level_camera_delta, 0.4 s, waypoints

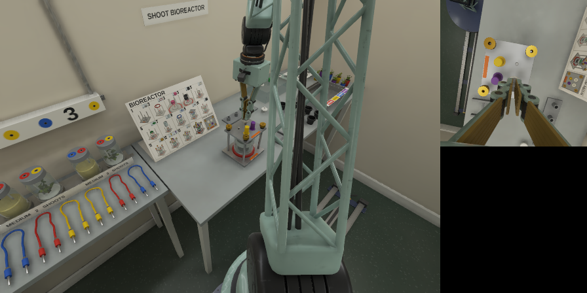R 119 528 759, 0 100 0, -74 1 67, 5. Base. Camera 738, 0 69 72, 100 0 0

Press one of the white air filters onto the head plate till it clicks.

R500516501500500500495 B500500500
